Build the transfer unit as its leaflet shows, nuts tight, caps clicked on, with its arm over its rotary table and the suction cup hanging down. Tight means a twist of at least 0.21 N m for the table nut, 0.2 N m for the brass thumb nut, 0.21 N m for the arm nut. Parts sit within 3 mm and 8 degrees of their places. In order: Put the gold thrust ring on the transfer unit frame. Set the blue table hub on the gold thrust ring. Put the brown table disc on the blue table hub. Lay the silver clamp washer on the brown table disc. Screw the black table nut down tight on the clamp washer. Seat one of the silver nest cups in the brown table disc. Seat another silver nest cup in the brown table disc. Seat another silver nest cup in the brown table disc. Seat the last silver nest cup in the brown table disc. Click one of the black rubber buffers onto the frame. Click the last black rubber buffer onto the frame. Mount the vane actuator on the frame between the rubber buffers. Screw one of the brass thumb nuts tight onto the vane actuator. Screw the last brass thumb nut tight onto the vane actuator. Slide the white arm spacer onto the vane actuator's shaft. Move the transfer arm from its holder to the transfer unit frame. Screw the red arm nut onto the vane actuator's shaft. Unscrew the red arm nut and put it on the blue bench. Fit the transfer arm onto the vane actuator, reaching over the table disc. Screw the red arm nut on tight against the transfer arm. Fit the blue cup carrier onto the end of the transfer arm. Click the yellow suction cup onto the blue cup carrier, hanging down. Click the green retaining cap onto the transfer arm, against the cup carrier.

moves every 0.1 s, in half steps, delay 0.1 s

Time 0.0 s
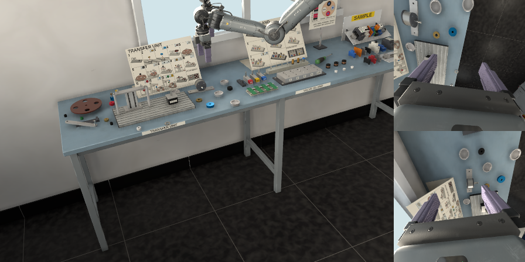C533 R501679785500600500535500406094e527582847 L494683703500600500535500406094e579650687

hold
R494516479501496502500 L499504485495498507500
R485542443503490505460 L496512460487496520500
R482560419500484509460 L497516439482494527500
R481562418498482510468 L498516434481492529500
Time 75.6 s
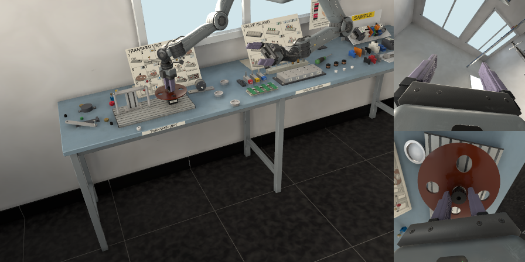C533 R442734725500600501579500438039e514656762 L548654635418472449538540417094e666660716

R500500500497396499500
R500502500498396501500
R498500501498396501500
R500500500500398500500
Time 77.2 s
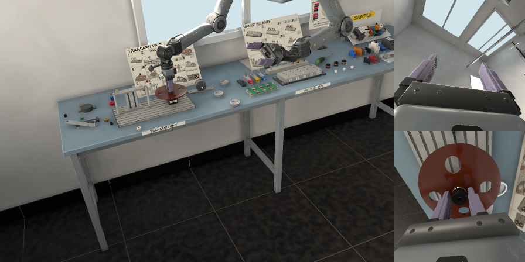C533 R442734726501600500468500595039e512661778 L548654635418472449538540417094e666660716

R500500500
hold
hold
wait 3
R502500499498544501500
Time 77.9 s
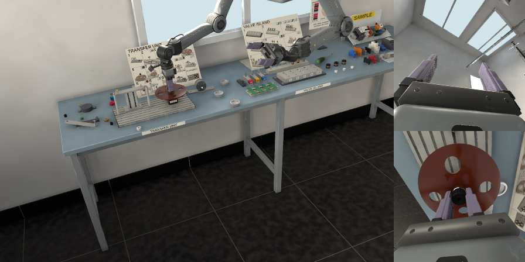C533 R442734726501600501468500595030e512661778 L548654635418472449538540417094e666660717

R502500499500588500500
R501500497500604500500
R501500497500604500500
R501500497500606500500
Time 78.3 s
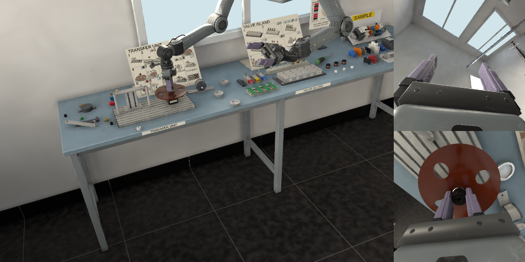C533 R442734726501600500529500596030e515662776 L548654636418472449538540417094e666660717

R501500497502606499500
R501500497502606499500e504492471
R501500497502606499500
R501500497502606499500
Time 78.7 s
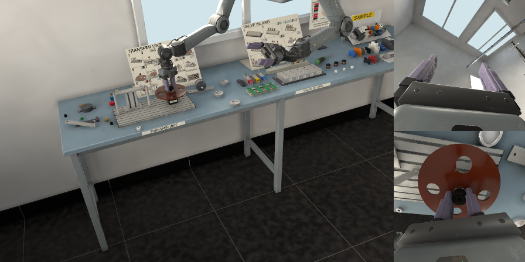C533 R442734726500600500589500546030e516661771 L548654635418472449538540417094e666660717

R500500496502606499500
R500500496502606499500e491476460
R500500496502606499500
R498500496500604500500
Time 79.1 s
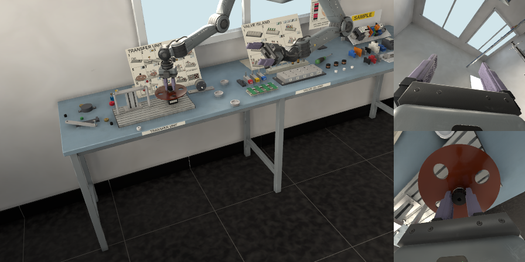C533 R442734726500600500595500468030e515657764 L548654636418472449538540417094e666660717

R498500496500604500500
R498500496500606500500
R498500496500606500500
R498500496500606500500
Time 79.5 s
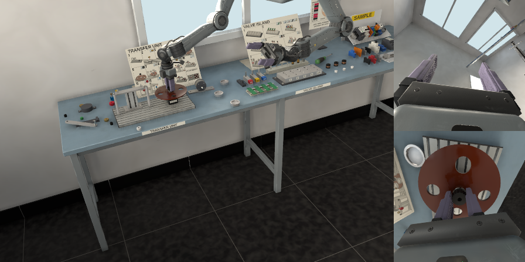C533 R442734726501600500544500410030e513651757 L548654636418472449538540417094e666660717

R498500496500606500500
R496500497500606500500
R496500497502606499500
R497500499502606499500
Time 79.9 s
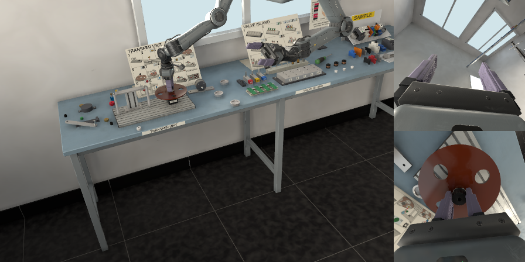C533 R442734726501600500466500406030e511646751 L548654636418472449538540417094e666660717

R497500499503604501500
R497500499503604501500
R499500498502606499500
R499498498502606499500
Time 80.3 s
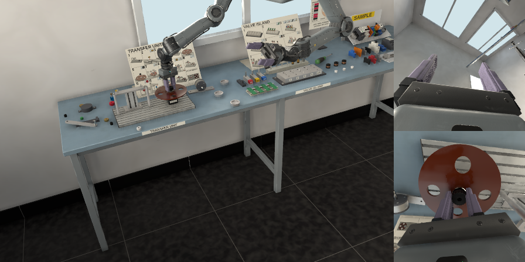C533 R442734726500600500409500458030e509642748 L548654635418472449538540417094e666660717

R499498498502606499500
R499498498502606499500
R499498498502606499500
R499498498502606499500
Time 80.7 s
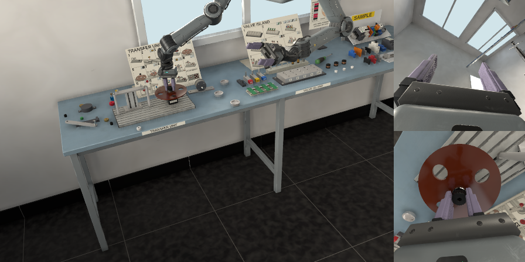C533 R442734726500600500407500536030e508638746 L548654635418472449538540417094e666660717

R499498498502606499500
R501498497500606500500
R501498497500604500500
R501498497500606500500
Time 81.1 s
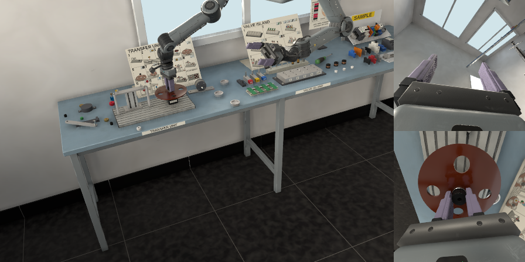C533 R442734726500600500461500592030e506634745 L548654636418472449538540417094e666660716

R501498497500598500510
R501498497500560500509
R501498497500522500500
hold
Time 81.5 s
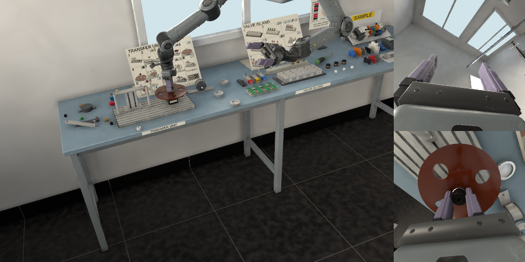C533 R442734726500600500516500599030e505632744 L548654636418472449538540417094e666660717

hold
hold
R500500500
hold
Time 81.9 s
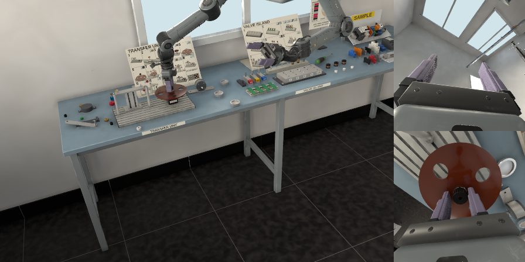C533 R442734725500600500517500599039e505632743 L548654635418472449538540417094e666660716

hold
R500500500500456500500
R500500500500412500500
R501502502500396500500
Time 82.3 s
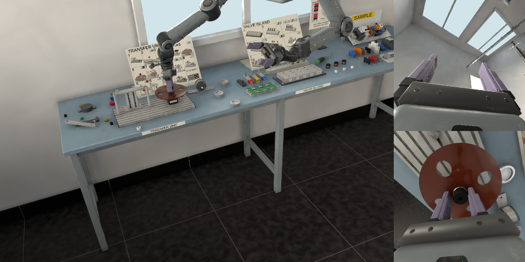C533 R442734725500600500484500599039e506633744 L548654635418472449538540417094e666660717

R501502502500396500500
R498500501500396500500
R500500500499396498500
R500500500499396498500
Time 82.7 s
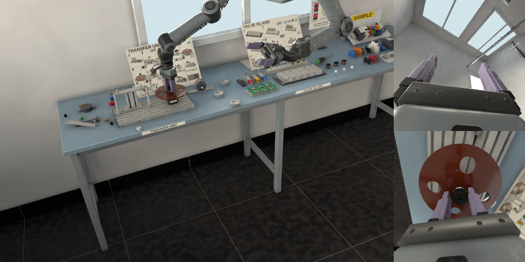C533 R442734725501600500418500558039e507636746 L548654635418472449538540417094e666660717

R500500500500396500500
R500500500498396501500
R500500500497396499500
R500502500500394500500
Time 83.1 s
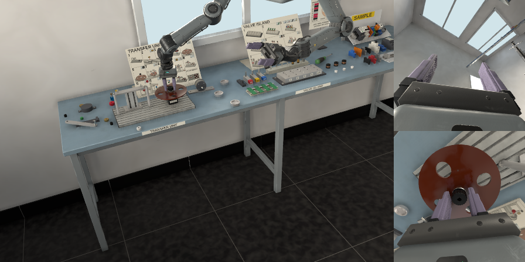C533 R442734725501600500402501482039e508640747 L548654635418472449538540417094e666660717

R500502500500394500500
R500500500499396498500
R499500503500396500500e512524519
R500500500498396501500
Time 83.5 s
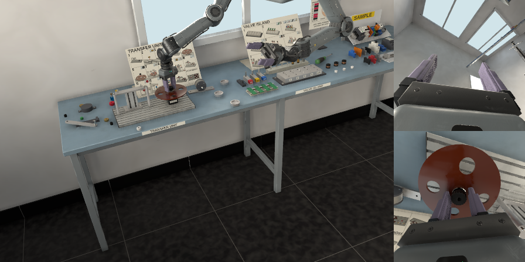C533 R442734725500600500445501417039e510644750 L548654635418472449538540417094e666660717

R503502501499396498500
R498500501500396500500
R498500501498396501500
R500500500497396499500
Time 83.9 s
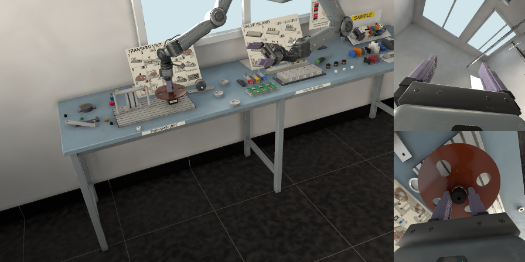C533 R442734726500600500521500402039e513649755 L548654635418472449538540417094e666660716

R500500500499396498500
R500500500500398500500
R500502500498396501500
R500502500498396501500
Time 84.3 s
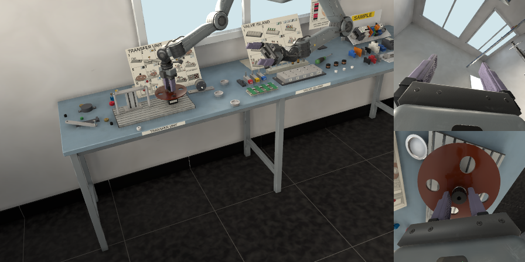C533 R442734725500600500585500447039e514655762 L548654635418472449538540417094e666660716

R500500500500396500500
R500500500499396498500
R500500500497398499500
R500500500497398499500
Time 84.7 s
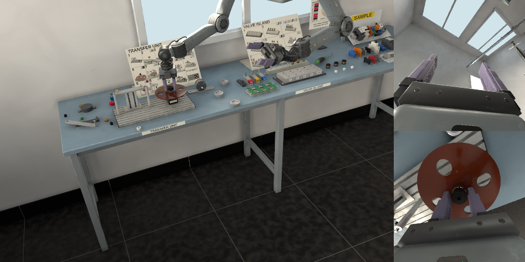C533 R442734725501600500597499524039e516660770 L548654635418472449538540417094e666660716

R500500500498396501500
R498500501498396501500
R498500501497398499500
R500500500499398498500e495504512
